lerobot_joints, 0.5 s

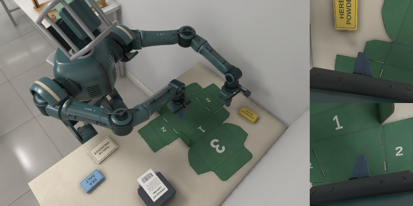R joints 90 -16 -97 66 81 -80 100, 450 178 52, 22 4 -98, -27 -96 -10, 0. L joints 95 45 -108 58 99 -69 -5, 614 396 45, 18 0 -98, -28 -96 -5, 0. Torso joints 364. Base. Camera 683 -414 1046, -32 47 -82, 81 59 3
{"right_j1.pos": 90.0, "right_j2.pos": -16.1, "right_j3.pos": -96.9, "right_j4.pos": 65.7, "right_j5.pos": 80.7, "right_j6.pos": -79.5, "right_j7.pos": 100.1, "right_grip.pos": 0, "left_j1.pos": 94.8, "left_j2.pos": 45.0, "left_j3.pos": -108.4, "left_j4.pos": 57.8, "left_j5.pos": 99.1, "left_j6.pos": -68.9, "left_j7.pos": -4.9, "left_grip.pos": 0, "t1.pos": 364.3, "forward.pos": 0.0, "left.pos": 0.0, "turn_left.pos": 0.0}

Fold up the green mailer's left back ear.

{"right_j1.pos": 88.8, "right_j2.pos": -17.0, "right_j3.pos": -97.5, "right_j4.pos": 64.8, "right_j5.pos": 79.8, "right_j6.pos": -78.7, "right_j7.pos": 100.4, "right_grip.pos": 0, "left_j1.pos": 93.0, "left_j2.pos": 42.2, "left_j3.pos": -107.3, "left_j4.pos": 51.3, "left_j5.pos": 100.0, "left_j6.pos": -68.9, "left_j7.pos": -8.6, "left_grip.pos": 0, "t1.pos": 364.3, "forward.pos": -0.1, "left.pos": 0.0, "turn_left.pos": 0.0}
